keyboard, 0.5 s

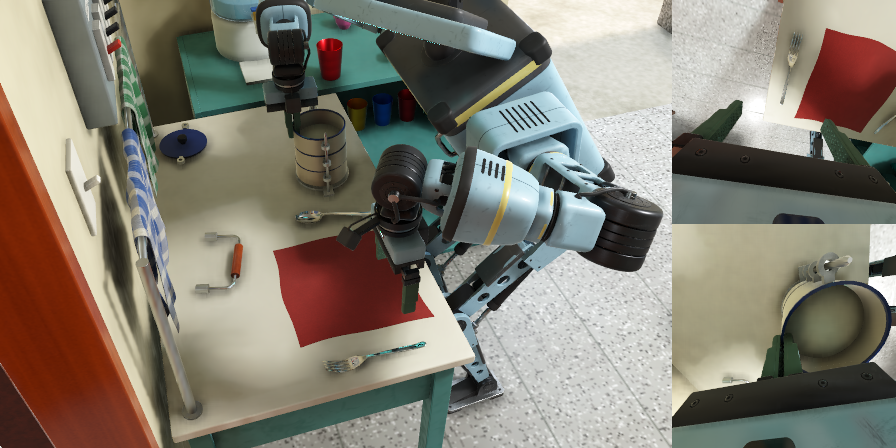R -123 883 1230, 0 100 -1, 98 0 21, 3. L 69 801 712, 0 100 0, -28 0 96, 110. Base. Camera 1145, -2 69 72, 100 3 0

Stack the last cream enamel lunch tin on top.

R> f1 z26
